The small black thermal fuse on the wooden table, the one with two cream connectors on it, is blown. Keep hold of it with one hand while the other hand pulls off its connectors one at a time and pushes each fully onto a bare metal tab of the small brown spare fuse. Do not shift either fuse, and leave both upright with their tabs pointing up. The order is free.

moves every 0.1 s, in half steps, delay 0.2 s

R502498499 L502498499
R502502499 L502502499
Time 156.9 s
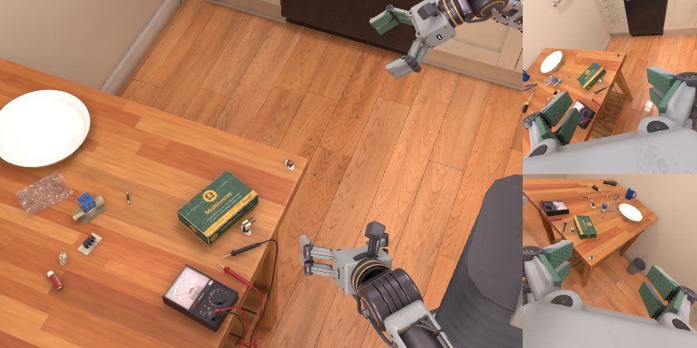C554 R561778528419557490481491598112e680807567 L531784415473559576596513524112e599751285

R502516499e500518500 L503516497e496520501
R504532499e500536500 L503534497e498536501
R504548499e500548500 L504548499e496546501
R502548499e501548498 L502548499e496546501
R502542499e500544500 L502542499e496544501
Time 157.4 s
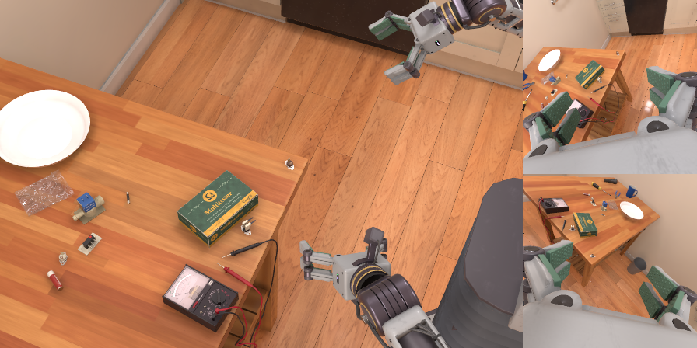C554 R561784528419557490481491598112e681811566 L531790415473559576596513524112e599755285

R504534499e496540501 L502534499e496544501
R504528499e493536504 L501526498e496548499
R502512499e493520504 L501512498e496532499
hold
hold
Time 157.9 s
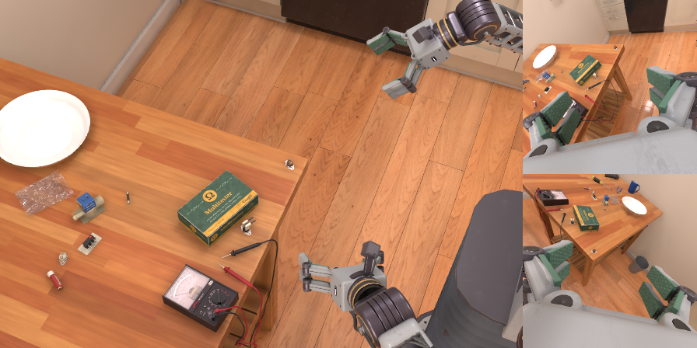C554 R561794528419557490481491598112e680823566 L530800415473559576596513524112e599766285

L504498499
hold
hold
Le491514499
Le489524497
Le486530496
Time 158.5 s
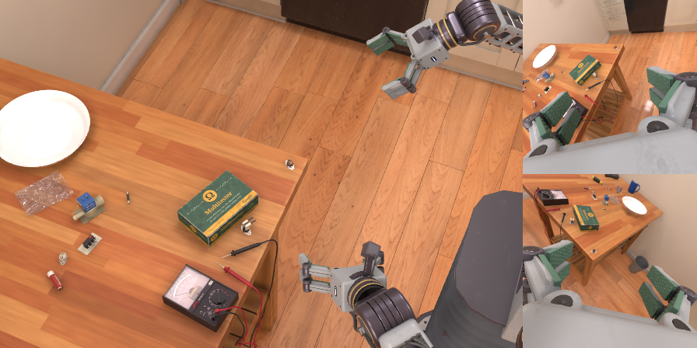C554 R561794528419557490481491598111e680823567 L531800415473559576596513524112e599767285

Le486532496
Le487526498
Le487526500
Le489522499
Le489522499
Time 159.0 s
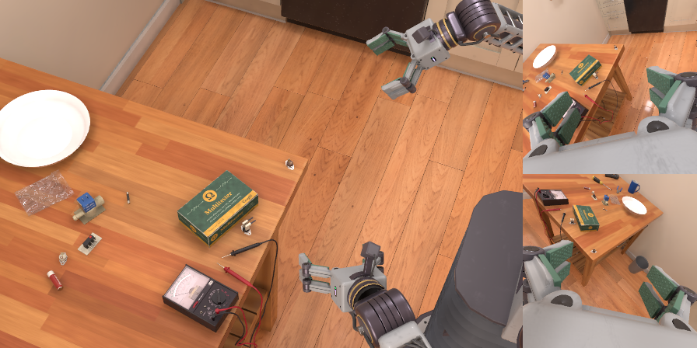C554 R561794528419557490481491598112e680823567 L531800415473559576596513524112e597774284

Le489522499
hold
Le488522502
hold
Le490518501
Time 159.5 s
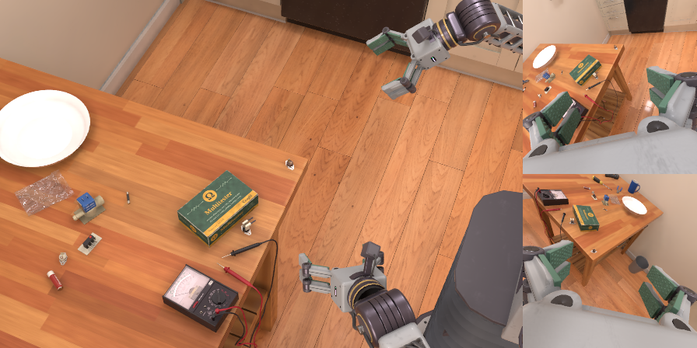C554 R561794528419557490481491598112e680823567 L531800415473559576596513524112e595779284

hold
Le490518501
hold
Le492514500
hold
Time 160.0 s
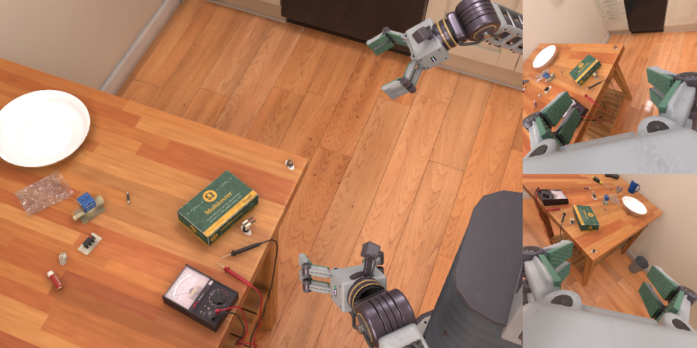C554 R561794528419557490481491598112e680823567 L531801415473559576596512524112e594783284

Le492514500
L502498499
hold
Le492510500
hold
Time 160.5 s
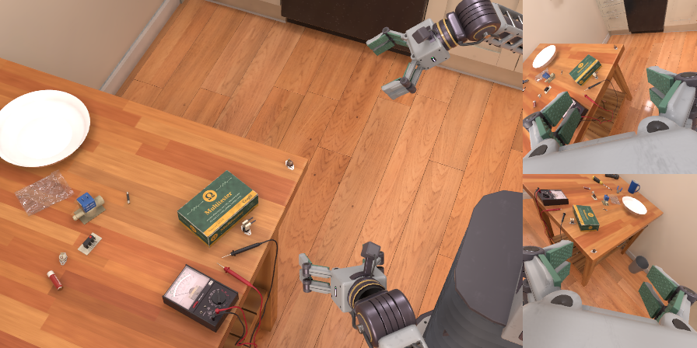C554 R561794528419557490481491598112e680823567 L531800415473559576596513524112e593786284

Le492512500
hold
Le494510500
hold
Re500500500 Le494512502
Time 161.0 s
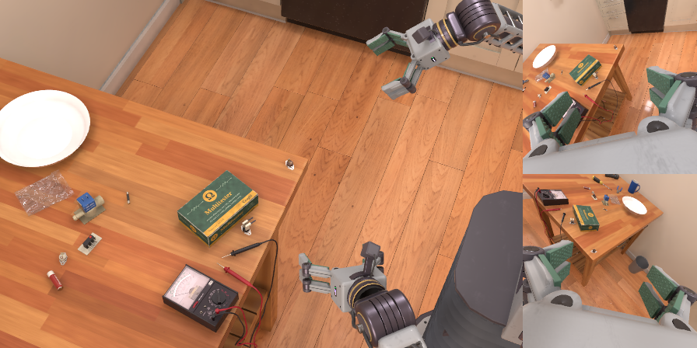C554 R561794528419557490481491598112e680823567 L531800415473559576596513524112e592788284

hold
hold
Re498498501 Le494510502
hold
hold
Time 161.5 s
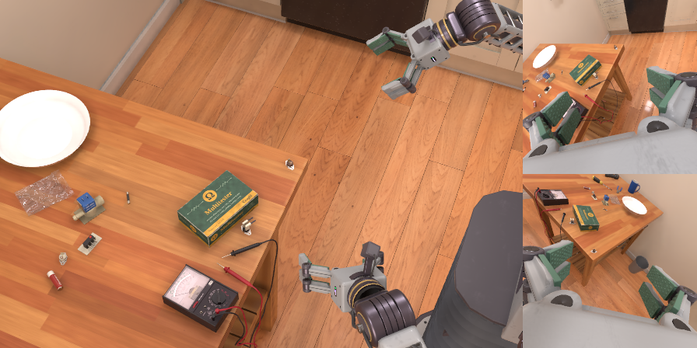C554 R561794528419557490481491598112e680823567 L531800415473559576596513524112e591790284

Re500500500 Le494510502
hold
hold
Le495508504
hold
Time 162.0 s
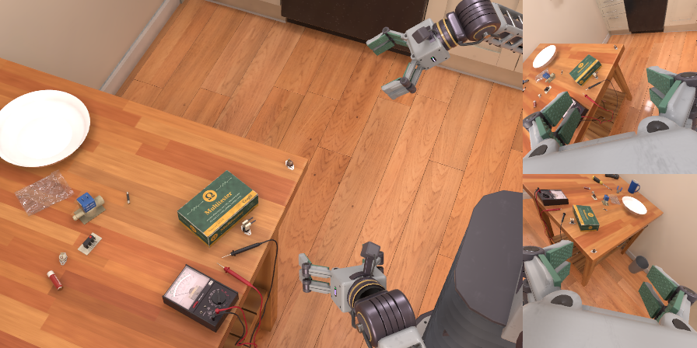C554 R561794528419557490481491598112e680823567 L531800415473559576596513524112e591792284

Le495510504
hold
Le497508503
R501500498500500500460 L500498500500500500460
R496502493499502498460 L494500502499498496460
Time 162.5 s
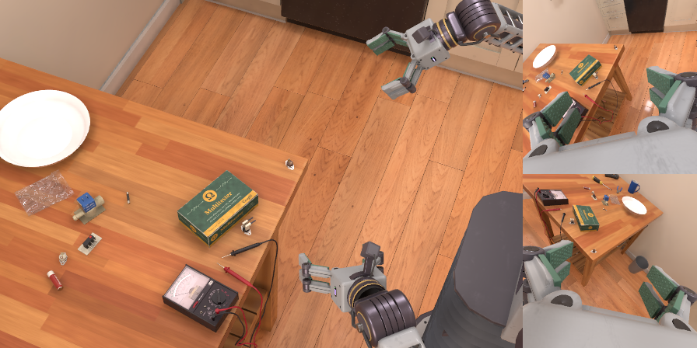C554 R561794528419557490481491598112e680823567 L531800415473559576596512524112e590794285

R490506486497506497460e476496503 L489508503499498490460
R479506479496512493460e444510500 L480510508499496484460
R470510469495514491460e417520494 L472514513497496478460
R462512464493516490480e408514493 L469516514496496474460
R456518457492518486500e398506489 L464516513496494474460
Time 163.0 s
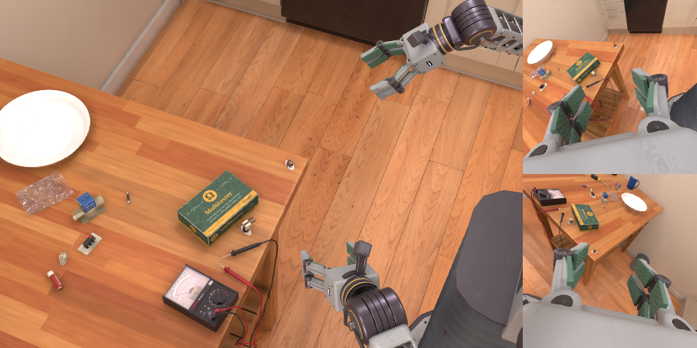C554 R559796526420560492485493599065e674823567 L528802416476561575596506526071e586793286

R454518453492520486500 L464516513496494474465
R448520445491524484500 L463520515497494470500
R440524439488528481500 L457522517496494466500e449454539
R434526434488530481500 L453524518495492464500
R436526434488528481500e390474454 L450522520495492462500
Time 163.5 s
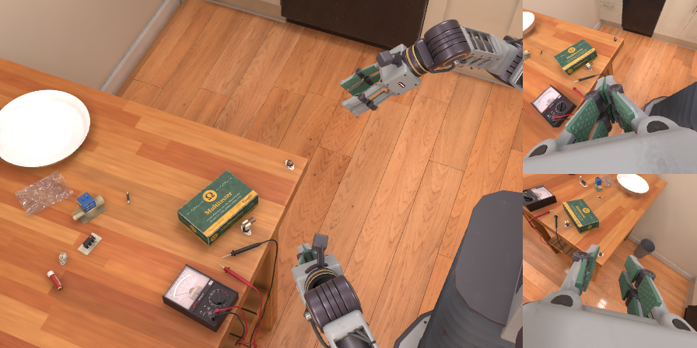C554 R546801514428569501503501600045e647825563 L518807420490568573594482530000e574785292

R437526436488528481500e408446465 L452526521495492462500
R437526438488528481500e417432467 L454524520496492466500
R437526436488530481500e419424462 L456522520495492464500
R435526436488530481500e423434452 L454522520495492464500
R433526437486530481500e425446439 L453524523495492464500
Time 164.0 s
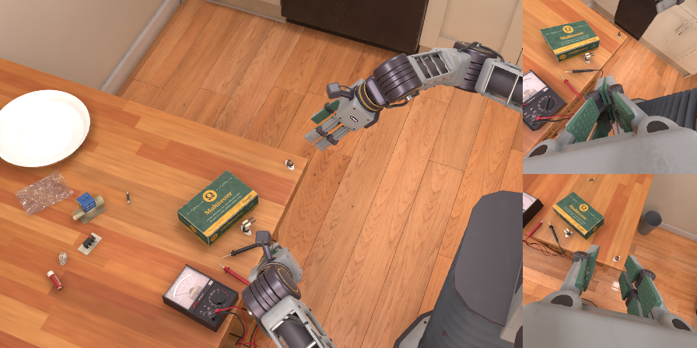C554 R528809497444582511531508595045e619815552 L504815425509571569580453537000e561775304

R434528434485528479500e428458428 L453526523495492464500
R437526438486528481500e436456426 L457526524495494464500
R438526440486528481500e439464416 L459528523496494466500
R443526444487526483500e446480412 L463530524495492468500
R448528447487522485500e454492411 L467532523496492472500
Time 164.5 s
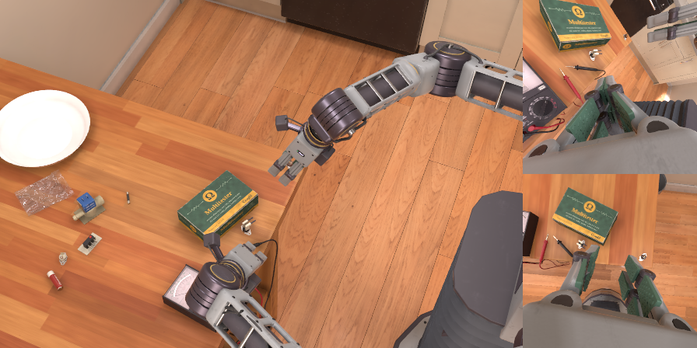C554 R510817479465592515557509582045e599800535 L491822430529567568557431544000e548773322

R452530452488522487500e461496412 L472534523496494474500e464522576
R458538458490520488500 L483544528497496478500e470524572
R464550465491516492500 L495558533497496484500e475530562
R479552479493510496500 L507556529500498492500e484536538
R493546492 L513544521499498498500e487540521
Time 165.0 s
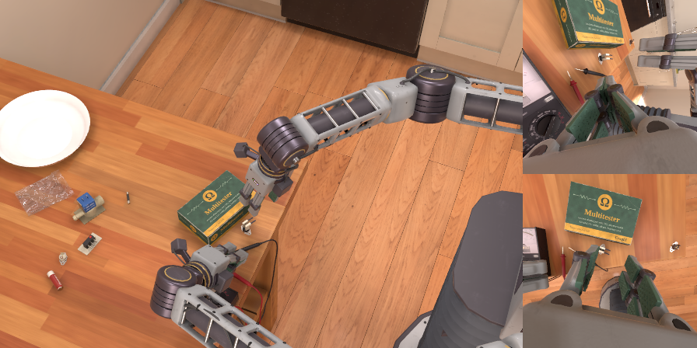C554 R496825465483598513575505566045e587796512 L482832436543560567535420549000e539777339

R502532499 L512526513e495524510
R504520501 L509514508e493516512
R505508503 L506504505500500500500e497510511
R502500501
hold
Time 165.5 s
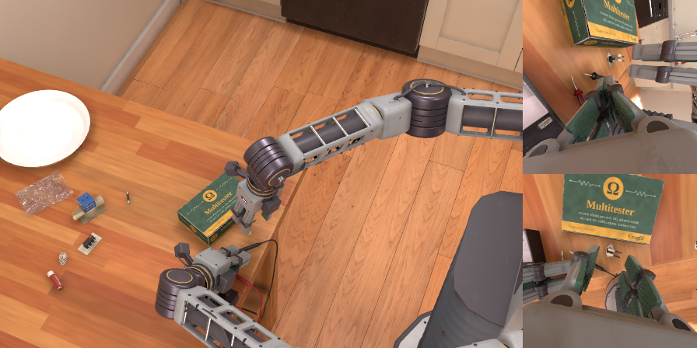C554 R493836462485598511578505563045e586800507 L484843441545559567531419550000e537783343

hold
hold
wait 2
R505494503 L504494501
R507494502 L507492502
R507494502
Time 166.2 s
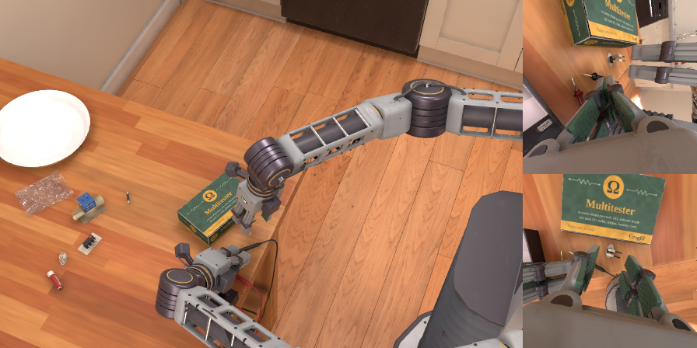C554 R492837462485598510578505563045e586800507 L484844442545559567531419550000e537784344

L504496501
hold
hold
R505506503
R509516501
R509532501
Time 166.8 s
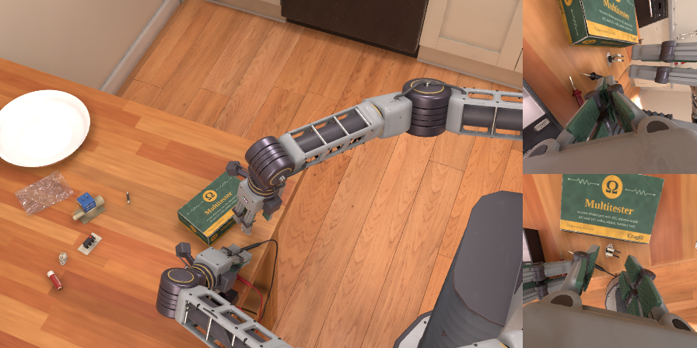C554 R493836463485598510578505563045e586800508 L484843442545559567531419550000e537783343

R505542503
R499538509
R494524514
R489510520
R486502523
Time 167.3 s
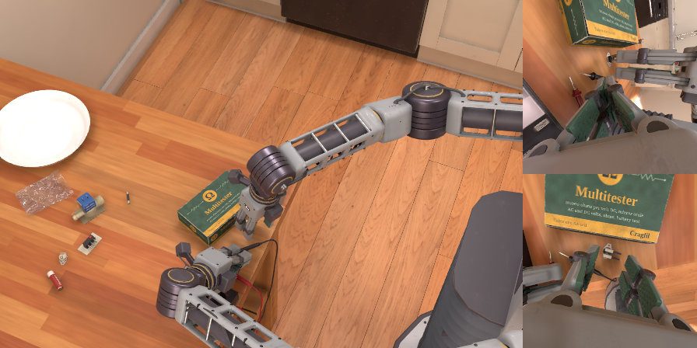C554 R493845463485598510578505563045e587804509 L484843442545559567531419550000e537784343

R485498526 L509498508
R483496526 L518500518e498494513
R485496526 L531506534e494488523
R488496522500500500492 L541510546e496494520
R495498512 L542514548501502502500e494502523
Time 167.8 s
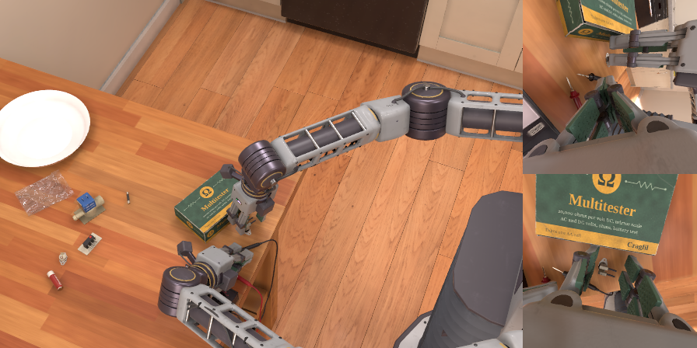C554 R488847470485598510578505563045e587803508 L486844444545559568531419550000e536782344

R504498499 L529508533
L515502514
hold
hold
hold
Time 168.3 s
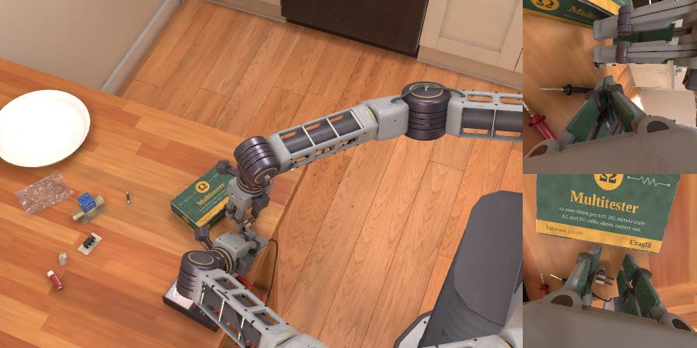C554 R487847471485598510578505563037e587803508 L493847453545559567532419549000e536781346

hold
L502498501
Re499498490 Le497502509
hold
Re500488492 Le497494511
R504502501e500486492 Le496492514
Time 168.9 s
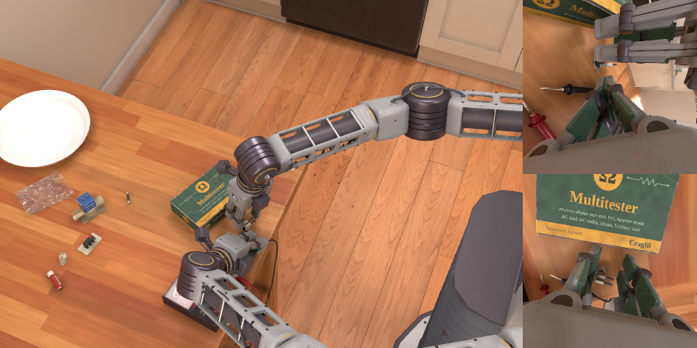C554 R487847471485598510578505563037e587803508 L493847452545559567532419549000e536781346

Re500480492 L502496501e496488514
Re501482489 Le496490514
Re501480489 Le496488514
Re501476489 Le495486516
Re501476489 Le495486518
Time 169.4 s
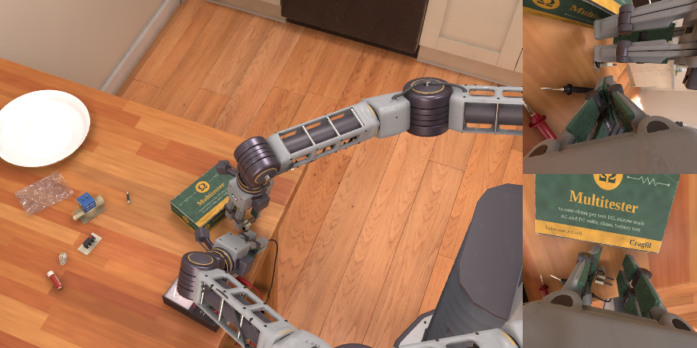C554 R487847471486598510578505563037e587799507 L493847452545559567532419549000e535778347

Re500476487 Le495486518
Re500476485 Le497486518
Re500474485 Le497488518
Re500474485 Le497488518
Re499474484 Le498488520
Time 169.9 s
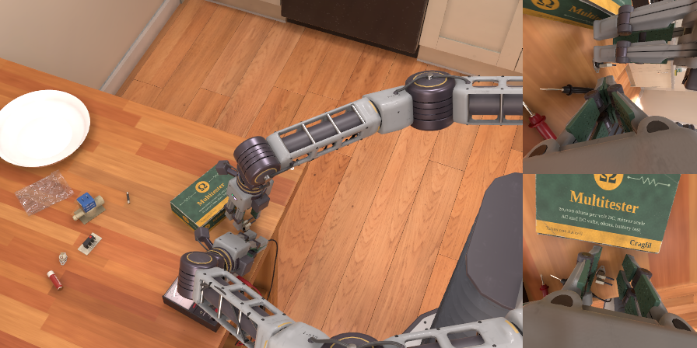C554 R487847471486598510578505563037e588793507 L493847452545559567532419549000e535773350

Re501474483 Le498488520
R502496501501500502500e500472481 Le498488521
R504496501e500472481 Le498488521
Re499474482 Le500492519
Re499478482 L504496501e499496517
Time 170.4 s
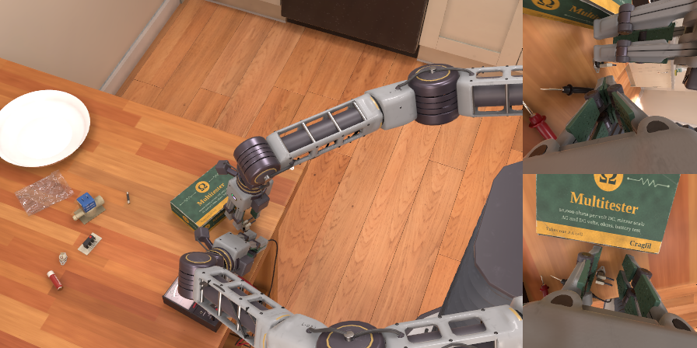C554 R487847471485598511578505563037e589786505 L493847452545559567532419549000e534768353

L504496501e501496516
R502494501 Le500498515
hold
Re497492489 Le499504511
hold
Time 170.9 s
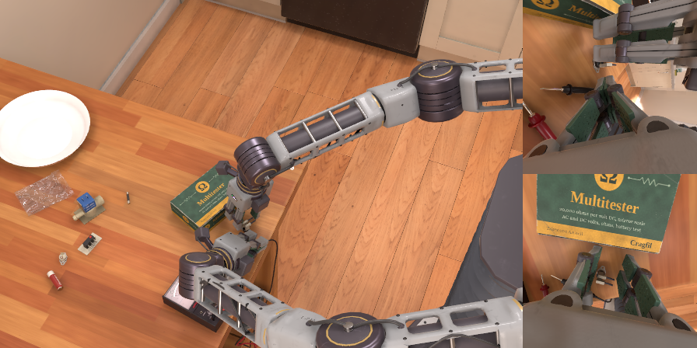C554 R487847471485598510578505563037e589782503 L493847452545559567532419549000e535765355

hold
hold
hold
Le500514508
Le503522503
Le504526501
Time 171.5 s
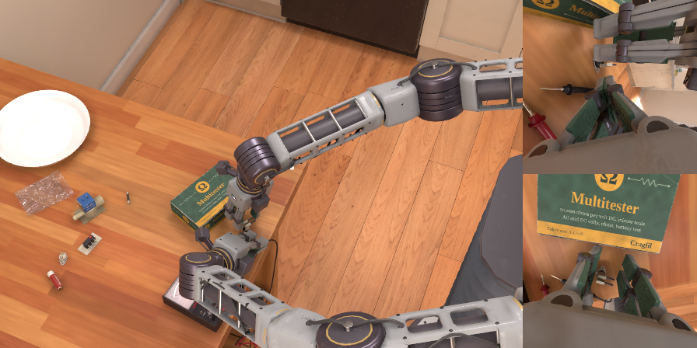C554 R487847471485598511578505563037e589781503 L493847452545559567532419549000e535765355

hold
L502494501
hold
hold
hold
L508500506
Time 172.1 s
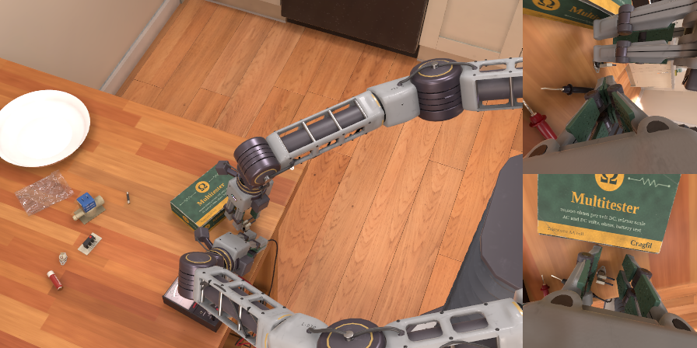C554 R487847471485598511578505563037e589781503 L493847452545559567532419549000e535768353

L510504514e503520511
L515506521500498500500e503528511
L515506523
L512504517
L508500512
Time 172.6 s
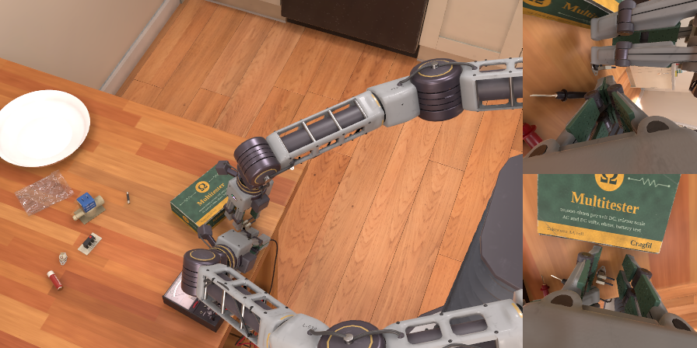C554 R487847471485598511578505563037e589781503 L494849455545559568532419549000e536770354

L506498505
hold
hold
hold
hold
L503496503500498500500
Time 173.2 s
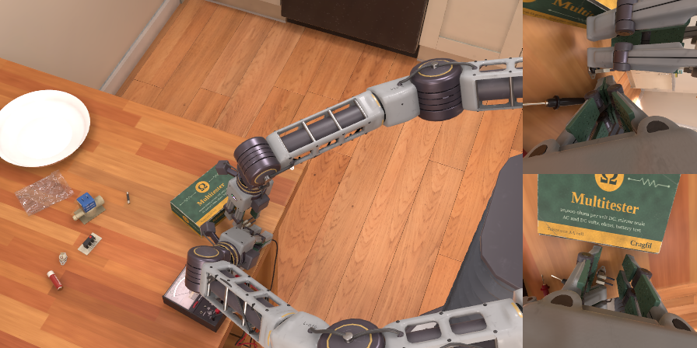C554 R487847471485598511578505563037e589781503 L495850457545559568532419549000e536771355

L500498506
L500500508498498499500
L500500508
L500500506500500500500e503518516
L501502504e504524513
L504504501e503520511
